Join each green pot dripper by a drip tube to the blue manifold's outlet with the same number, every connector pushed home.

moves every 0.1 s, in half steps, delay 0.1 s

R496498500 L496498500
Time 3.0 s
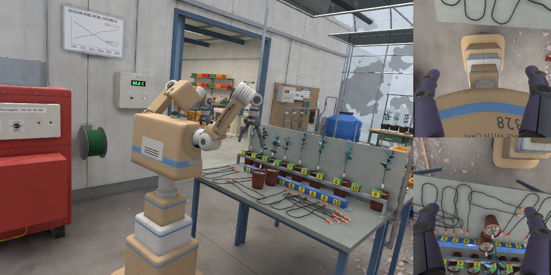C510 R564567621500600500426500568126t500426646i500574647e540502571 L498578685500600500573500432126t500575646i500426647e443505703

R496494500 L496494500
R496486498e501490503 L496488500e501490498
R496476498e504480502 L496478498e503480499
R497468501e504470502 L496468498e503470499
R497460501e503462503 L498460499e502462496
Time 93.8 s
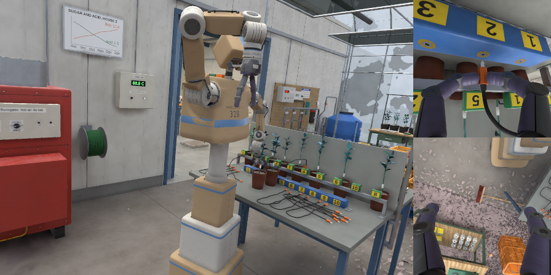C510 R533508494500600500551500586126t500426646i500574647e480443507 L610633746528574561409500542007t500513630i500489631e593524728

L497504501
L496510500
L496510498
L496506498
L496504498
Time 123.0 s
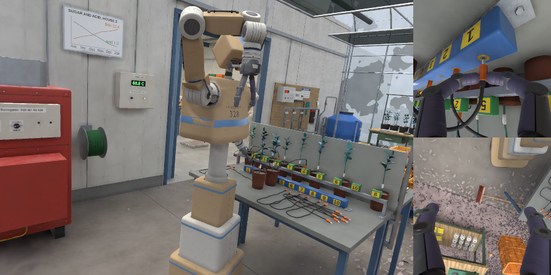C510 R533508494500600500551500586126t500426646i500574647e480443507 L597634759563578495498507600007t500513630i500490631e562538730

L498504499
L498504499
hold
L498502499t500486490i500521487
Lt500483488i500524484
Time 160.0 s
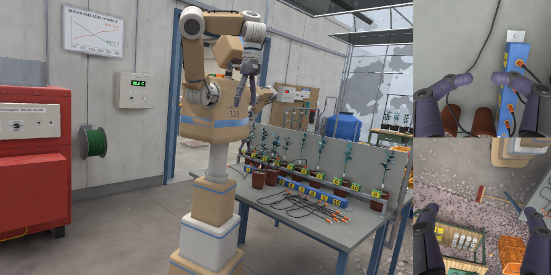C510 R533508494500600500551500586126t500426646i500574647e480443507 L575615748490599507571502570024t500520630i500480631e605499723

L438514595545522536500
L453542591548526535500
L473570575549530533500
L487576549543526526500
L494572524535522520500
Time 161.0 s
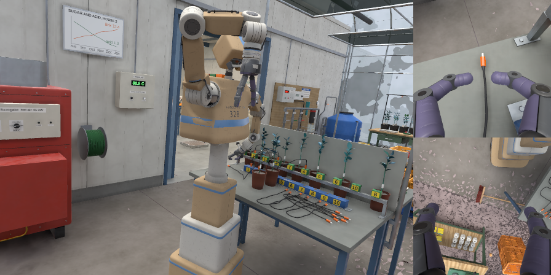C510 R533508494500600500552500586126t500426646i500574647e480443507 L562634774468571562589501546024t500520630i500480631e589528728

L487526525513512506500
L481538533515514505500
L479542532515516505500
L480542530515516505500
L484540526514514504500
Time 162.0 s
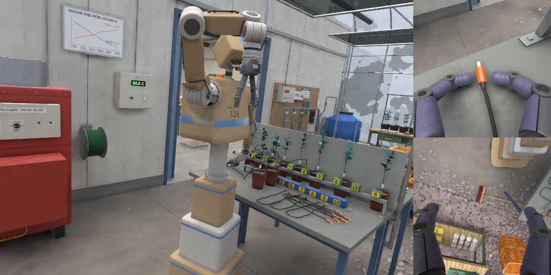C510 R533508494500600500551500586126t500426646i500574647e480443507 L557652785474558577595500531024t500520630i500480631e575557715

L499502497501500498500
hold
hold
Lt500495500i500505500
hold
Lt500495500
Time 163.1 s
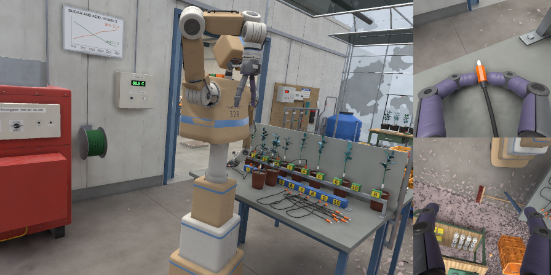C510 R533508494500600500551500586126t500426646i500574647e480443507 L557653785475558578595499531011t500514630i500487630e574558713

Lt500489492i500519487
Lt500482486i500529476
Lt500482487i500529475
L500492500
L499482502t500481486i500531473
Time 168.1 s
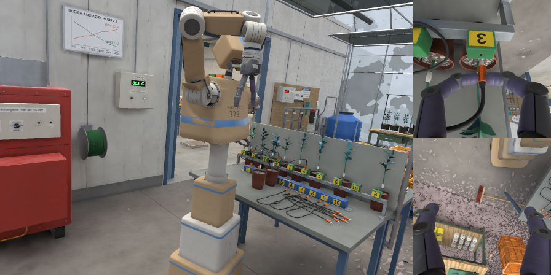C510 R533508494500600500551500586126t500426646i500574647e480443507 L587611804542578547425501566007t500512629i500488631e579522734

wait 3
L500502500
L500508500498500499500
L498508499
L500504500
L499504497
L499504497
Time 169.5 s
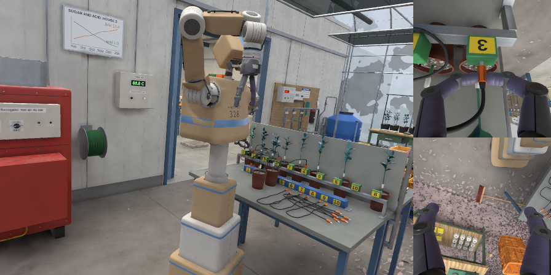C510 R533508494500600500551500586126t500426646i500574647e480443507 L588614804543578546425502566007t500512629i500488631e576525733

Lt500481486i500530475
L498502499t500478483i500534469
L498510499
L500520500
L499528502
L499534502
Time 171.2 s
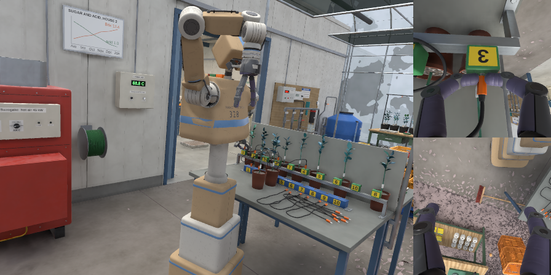C510 R533508493500600500551500586126t500426646i500574647e480443507 L588619804543577546425501567005t500511628i500489629e571530733

L498502499t500501500i500501500
L498500499t500502500i500498500
L499498502503498499500t500504500i500496500
L499490502510496492500t500504500i500496500
L499480502518494484500
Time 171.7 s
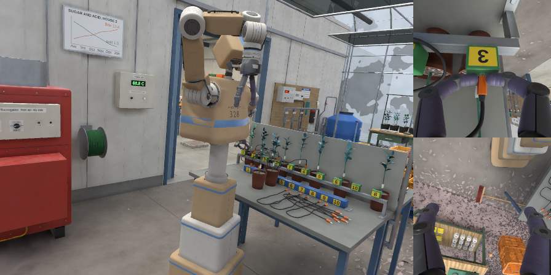C510 R533508494500600500551500586126t500426646i500574647e480443507 L588619804542577547425501566010t500513628i500487629e573529733

L500474500523492482500t500501500
L498474499524490480500
L498474499527490479500
L498478499526490481500
L498486499525490483500
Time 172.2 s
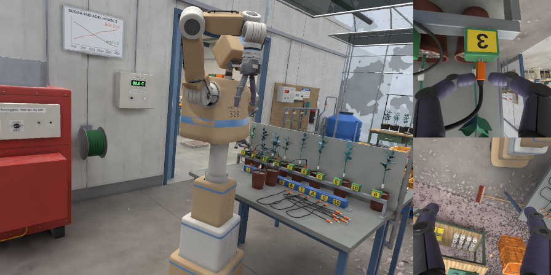C510 R533508494500600500551500586126t500426646i500574647e480443507 L588613805549558565420501560016t500516628i500484629e576528733

L498494499523492482500t500501501i500499501
L499496497514496489500
L499496497506498496500t500501501
Lt500501501
hold
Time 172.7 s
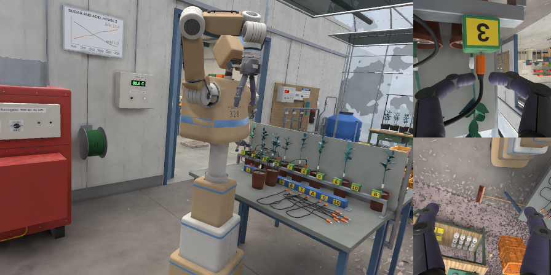C510 R533508494500600500551500586126t500426646i500574647e480443507 L588611806551541575417501556017t500517629i500483630e575531732

Li500499500
hold
Lt500495500i500505500
L495496496i500505500
L496496494
Lt500497500i500505500
Lt500497500i500505500
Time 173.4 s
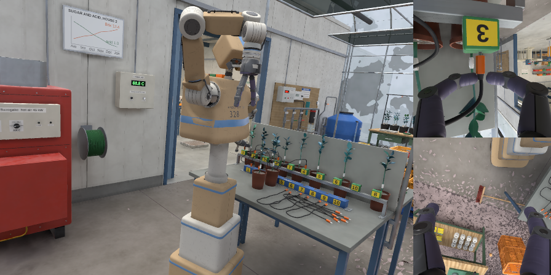C510 R533508494500600500551500586126t500426646i500574647e480443507 L588611805551541576417501555010t500513630i500487630e575531732

Lt500497500i500502500
Lt500499500i500499500
Lt500493495i500514492
Lt500485488i500526480
Lt500479483i500533471
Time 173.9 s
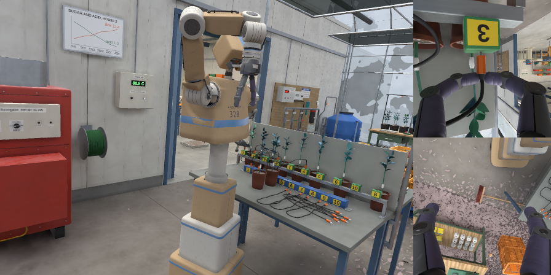C510 R533508494500600500551500586126t500426646i500574647e480443507 L588611805551541576417501555004t500510630i500489630e575531732

hold
Li500531473
hold
hold
L497504501
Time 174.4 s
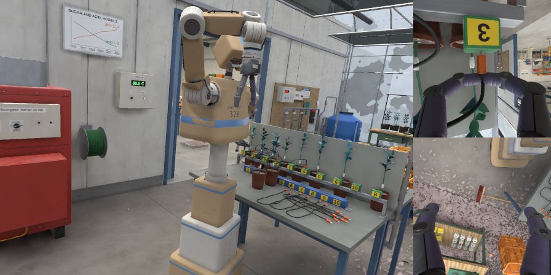C510 R533508494500600500551500586126t500426646i500574647e480443507 L588611805551541576417501555000t500509628i500492629e575531732

L498512504
L497518501
L496524500
L495528502
L495532502e492526490
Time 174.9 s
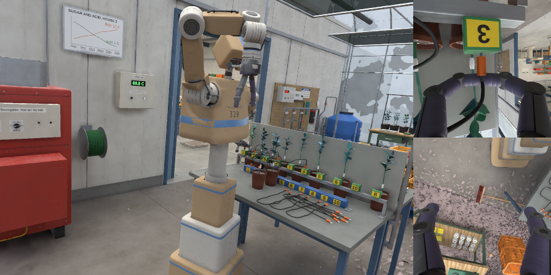C510 R533508493500600500551500586126t500426646i500574647e480443507 L589612806551540576417501556000t500508627i500492628e573533731

L496532500t500481487i500531476
hold
L494530499
hold
hold
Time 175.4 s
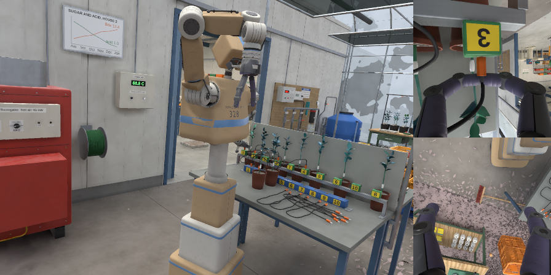C510 R533508493500600500552500586126t500426646i500574647e480443507 L589613806551541576417500556000t500508627i500492628e573535730

hold
L491522496
L491520496t500481487i500530476
L493506497t500487492i500523485
L495492496t500501500i500504497
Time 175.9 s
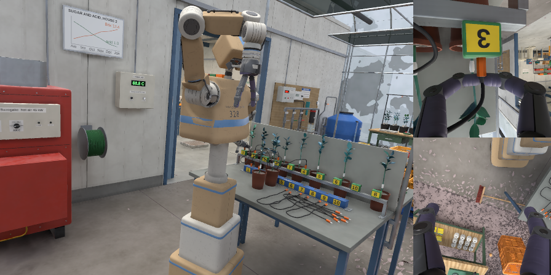C510 R533508493500600500551500586126t500426646i500574647e480443507 L589613806551541576417501556000t500508627i500492628e573535730

L492486490t500511503i500490502
L485480480t500512502i500487502
L475474467t500511502i500486502
L469470457t500504501i500493501
L454462455498498499500i500498500
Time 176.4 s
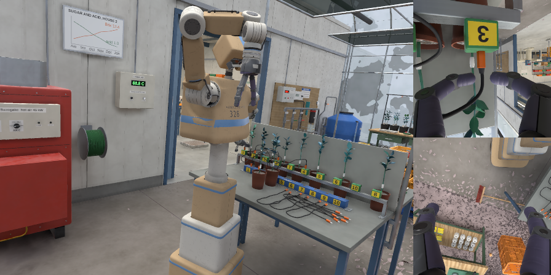C510 R533508494500600500551500586126t500426646i500574647e480443507 L586610802551542576417501555023t500520630i500481630e577530732

L440458458497494503500t500499500i500501500
L423470466496488505500
L410486471494482504500
L405494477495480502500
L403492481495478502500
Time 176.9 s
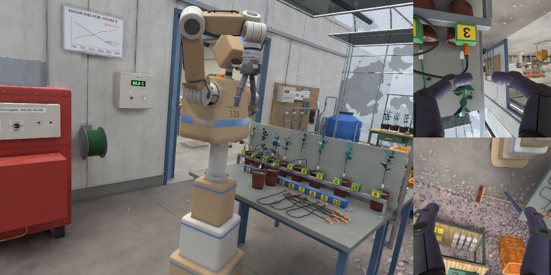C510 R533508494500600500551500586126t500426646i500574647e480443507 L569603792542546578412500547025t500521630i500479631e576527733

L419486486495480502500
L441484489495484502500
L468488494497490503500
L490494498
hold
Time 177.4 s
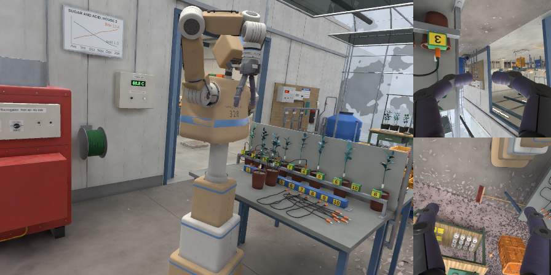C510 R533508494500600500551500586126t500426646i500574647e480443507 L550600789528551582405500532025t500521630i500480631e572527733

hold
hold
hold
L499498497
L502498496
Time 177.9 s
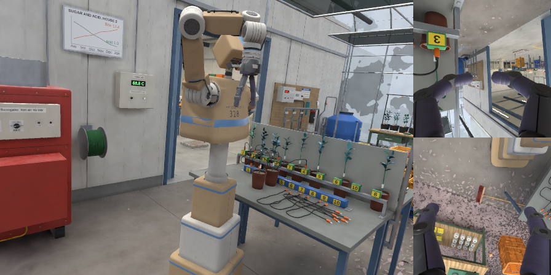C510 R533508494500600500551500586126t500426646i500574647e480443507 L550600789528551582405500532025t500521630i500480631e572527733

hold
hold
hold
hold
hold
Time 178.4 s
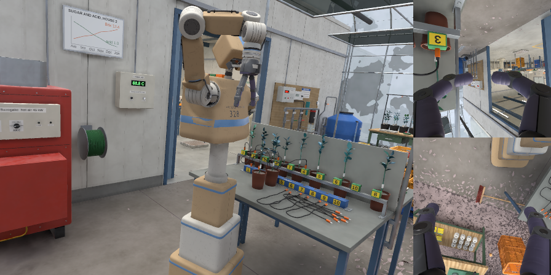C510 R533508494500600500551500586126t500426646i500574647e480443507 L550600788528551582405500532025t500521630i500480631e572527733

hold
hold
hold
hold
hold
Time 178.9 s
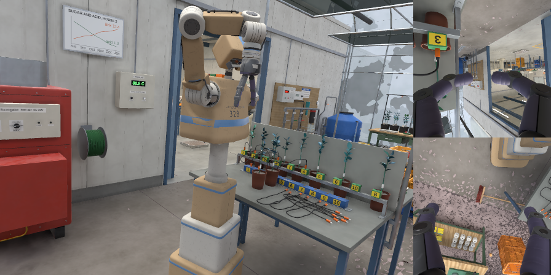C510 R533508494500600500551500586126t500426646i500574647e480443507 L550600788528551582405500532025t500521630i500480631e572527733

L498496499
hold
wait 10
R498502495500498500500
R496512485500492500500
R492522474502486501500e497506492
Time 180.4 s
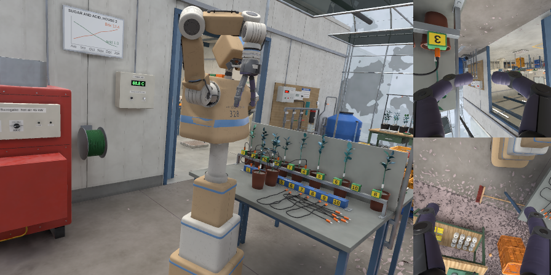C510 R533508493500600500550500586126t500426646i500574647e480443507 L550600789528551582405500532025t500521630i500480631e572527733

R487534466504480502500e497506492
R484546458503474503500e496510485
R477558453504468502500e494516480
R470570449504462500500e488520477
R462582448507456499500e487522475
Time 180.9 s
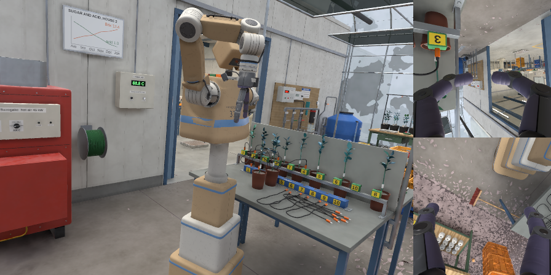C510 R529521483498600503528497596126t500426646i500574647e479446503 L550600788528551582405500532025t500521630i500480631e572527733

R454596451509452500500e486524472
R445604460510450498500e484526473
R438610472510448493500e479530473
R430616486511446490500e477532474
R423618501513446486500e477534474
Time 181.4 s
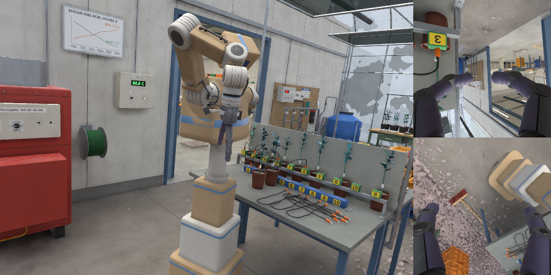C510 R514550473497599512481487597126t500426646i500574647e475453495 L550600788528551582405500532025t500521630i500480631e572527733

R419614514511448485500e476534476
R414612530512450483500e475536478
R415600543511454481500e474536480
R415592554507456479500e472534483
R417582564503460479500e475534487
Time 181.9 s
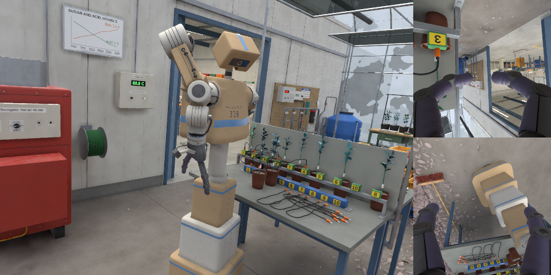C510 R492580480504597525437484576126t500426646i500574647e469463488 L550600788528550582405500532025t500521630i500480631e572527733

R421568568501466483500e478532490
R425554569499470487500e478530490
R431542566497474488500e479526493
R435532561496476489500e483526494
R439524558494478493500
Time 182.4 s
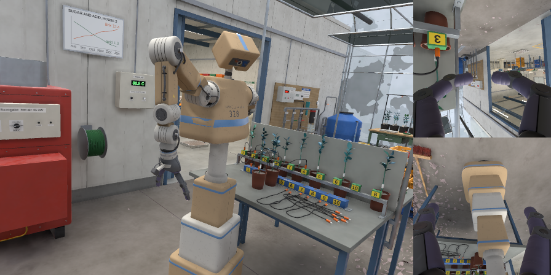C510 R472596498512596527416495554126t500426646i500574647e462472485 L550600788528551582405500532025t500521630i500480631e572527733

R447516551495482496500
R457510542496486498500
R465504535496488500500
R473502525497490501500
R481500518497494501500
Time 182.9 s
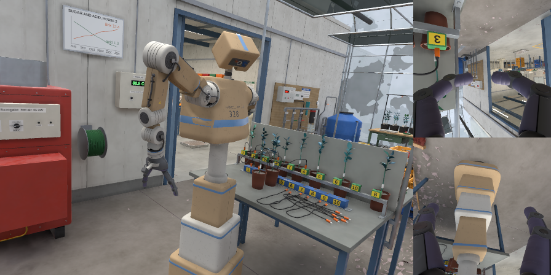C510 R459600510511596524409500541126t500426646i500574647e459477484 L550600788528551582405500532025t500521630i500480631e572527733

R490498508
R497498503
hold
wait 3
R503496499
hold
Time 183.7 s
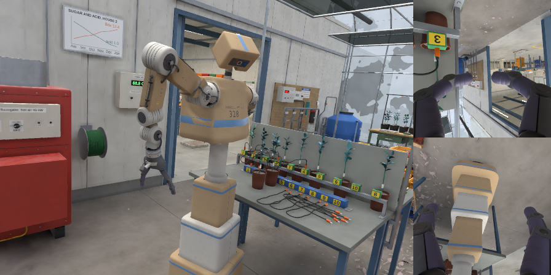C510 R457600512510597523408500539126t500426646i500574647e458478484 L550600788528551582405500532025t500521630i500480631e572527733

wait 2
B500500501
B500500505
B500500511
B500499516
B500499520
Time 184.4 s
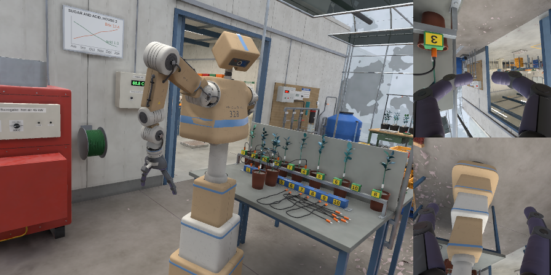C510 R459600511510597524407500538126t500426646i500574647e460478483 L547600789526551582405500531025t500521630i500480631e570527734

L501498498 B500499526
B500499531
R503498499 B501499536
B501498540
B500498545
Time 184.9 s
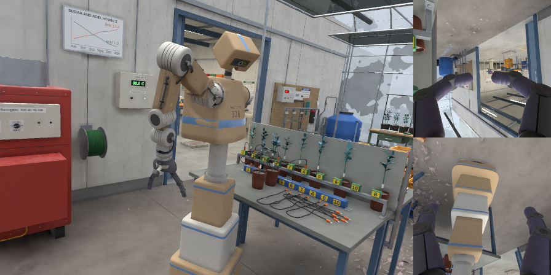C510 R469600505507597524404500528126t500426646i500574647e473478477 L527600790518551584402500521025t500521630i500480631e557527738

B500498549
B500498554
B501498557
B501498562
B501498566
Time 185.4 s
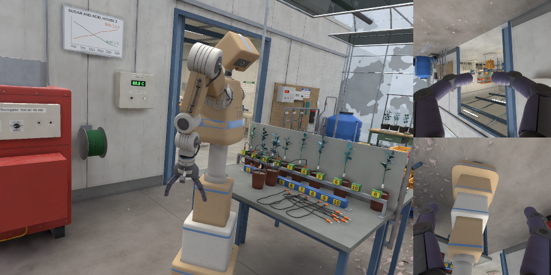C510 R489600495502597525400500509126t500426646i500574647e498477469 L492600787501551586400500502025t500521630i500480631e531527741

B500497569
B500497570
B501497575
B501497577
B501497579
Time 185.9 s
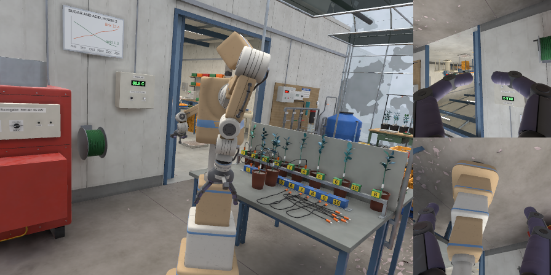C510 R519600489496597525401500483126t500426646i500574647e535477467 L445600771479551584403500475025t500521630i500480631e495527738

B501497580
B501497583
B501497585
B501497585
B500497586
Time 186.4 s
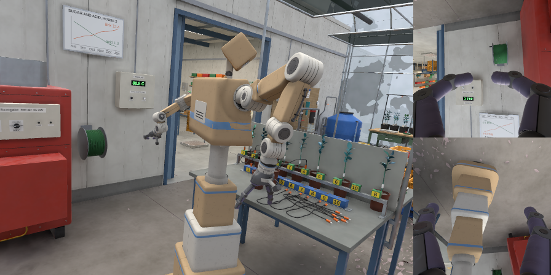C510 R555600493488597523412500453126t500426646i500574647e577477476 L399600738454551573415500447025t500521630i500480631e456527722

B500497586
B501497584
B501497584
B501497587
B501497584
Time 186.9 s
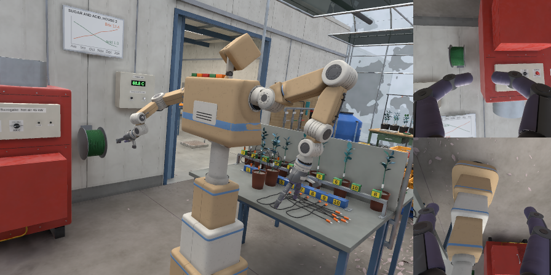C510 R590600508481597517431500427126t500426646i500574647e616477500 L362600690433551554437500422025t500521630i500480631e422527692

B501497582
B501497582
B501497580
B501497579
B500497576
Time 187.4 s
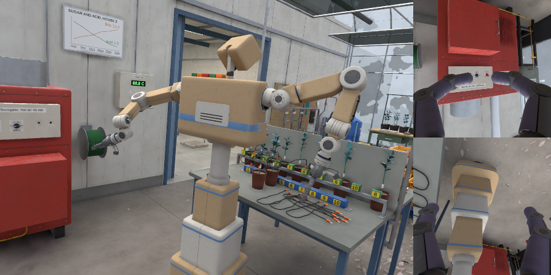C510 R617600533477597511457500410126t500426646i500574647e644477533 L344600635419551531464500407025t500521630i500480631e400527656

B500497573
B501498569
B501498566
B500498562
B500497560
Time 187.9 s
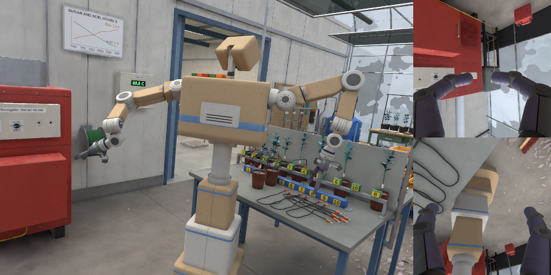C510 R633600560475597504483500401126t500426646i500574647e660477567 L343600585414551508491500400025t500521630i500480631e391527620

B501498556
B501498552
B500498546
B500498543
B500499538
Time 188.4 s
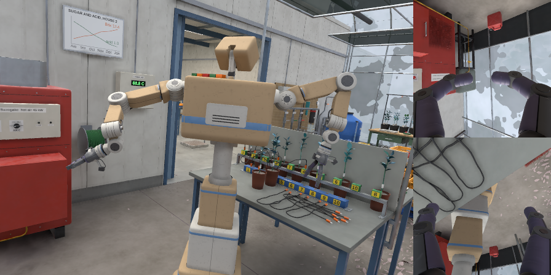C510 R640600583474597499504500400126t500426646i500574647e665477595 L351600547414551490512500401025t500521630i500480631e391527592

B500499533
B501499527
B501499523
B500499517
B500499512
